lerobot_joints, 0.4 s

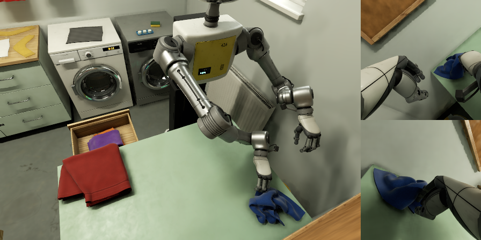R joints 79 9 -116 83 33 -93 143, 673 24 841, 36 -20 -91, 80 -44 41, 12, tips 16 37 134, 25 65 135, 6 65 135, -12 65 131. L joints 25 38 -26 128 20 -84 40, 618 222 1012, 21 -4 -98, -96 17 -21, 32, tips 15 -27 135, 25 -75 136, 7 -75 136, -11 -75 131. Torso joints 782. Base. Camera 849 -520 1748, -59 30 -75, 40 91 5
{"right_j1.pos": 78.6, "right_j2.pos": 9.0, "right_j3.pos": -116.1, "right_j4.pos": 82.5, "right_j5.pos": 33.1, "right_j6.pos": -92.8, "right_j7.pos": 142.9, "right_grip.pos": 11, "right_thumb_x.pos": 16.3, "right_thumb_y.pos": 36.7, "right_thumb_z.pos": 134.2, "right_index_x.pos": 24.8, "right_index_y.pos": 64.8, "right_index_z.pos": 135.4, "right_middle_x.pos": 6.4, "right_middle_y.pos": 64.5, "right_middle_z.pos": 135.5, "right_ring_x.pos": -11.5, "right_ring_y.pos": 65.2, "right_ring_z.pos": 131.0, "left_j1.pos": 24.8, "left_j2.pos": 38.1, "left_j3.pos": -25.9, "left_j4.pos": 127.9, "left_j5.pos": 20.5, "left_j6.pos": -84.3, "left_j7.pos": 39.6, "left_grip.pos": 31, "left_thumb_x.pos": 14.6, "left_thumb_y.pos": -26.7, "left_thumb_z.pos": 134.6, "left_index_x.pos": 24.7, "left_index_y.pos": -74.7, "left_index_z.pos": 135.8, "left_middle_x.pos": 6.8, "left_middle_y.pos": -74.5, "left_middle_z.pos": 135.5, "left_ring_x.pos": -11.2, "left_ring_y.pos": -75.3, "left_ring_z.pos": 131.1, "t1.pos": 781.8, "forward.pos": 0.0, "left.pos": 0.0, "turn_left.pos": 0.0}

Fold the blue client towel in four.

{"right_j1.pos": 76.8, "right_j2.pos": 7.1, "right_j3.pos": -115.5, "right_j4.pos": 76.2, "right_j5.pos": 35.0, "right_j6.pos": -92.1, "right_j7.pos": 142.1, "right_grip.pos": 11, "right_thumb_x.pos": 16.1, "right_thumb_y.pos": 36.9, "right_thumb_z.pos": 134.3, "right_index_x.pos": 24.8, "right_index_y.pos": 64.9, "right_index_z.pos": 135.4, "right_middle_x.pos": 6.3, "right_middle_y.pos": 64.0, "right_middle_z.pos": 135.2, "right_ring_x.pos": -11.5, "right_ring_y.pos": 65.1, "right_ring_z.pos": 131.1, "left_j1.pos": 24.8, "left_j2.pos": 38.1, "left_j3.pos": -25.9, "left_j4.pos": 127.9, "left_j5.pos": 20.4, "left_j6.pos": -84.3, "left_j7.pos": 39.6, "left_grip.pos": 30, "left_thumb_x.pos": 14.4, "left_thumb_y.pos": -27.3, "left_thumb_z.pos": 134.5, "left_index_x.pos": 24.7, "left_index_y.pos": -74.2, "left_index_z.pos": 135.7, "left_middle_x.pos": 6.8, "left_middle_y.pos": -74.0, "left_middle_z.pos": 135.5, "left_ring_x.pos": -11.1, "left_ring_y.pos": -74.8, "left_ring_z.pos": 131.0, "t1.pos": 781.8, "forward.pos": 0.2, "left.pos": 0.0, "turn_left.pos": 0.0}
